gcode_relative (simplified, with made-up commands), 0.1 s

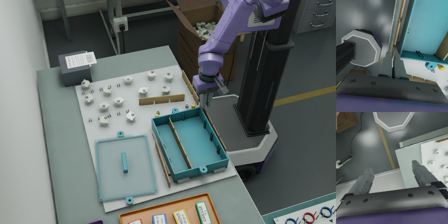R 330 -75 274, 0 0 -100, 0 100 0, 94. L 312 390 74, 0 0 -100, 99 11 0, 8. Base. Camera 646 1285 1036, -15 -67 -73, -98 20 1

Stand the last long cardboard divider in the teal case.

T2 G91 G1 X0.3 Y0.0 Z-1.7 A0.0 B0.0 C0.0 S9.2
